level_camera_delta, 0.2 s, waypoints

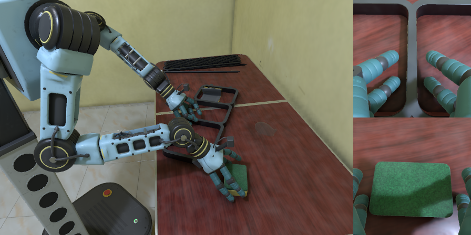R 131 559 463, 67 73 -10, -14 0 -99, 112, tips 19 -66 131, 19 66 131, -19 66 131, -19 -66 131. L 32 560 770, 66 69 -28, -39 0 -92, 31, tips 19 23 131, 19 -23 131, -19 -23 131, -19 23 131. Camera 1288, -4 58 81, 100 7 0

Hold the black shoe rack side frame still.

R511500499500503500500t500500500i500501500m500501500r500499500 L500500500501500500501t500500500i500500500m500500500r500500500
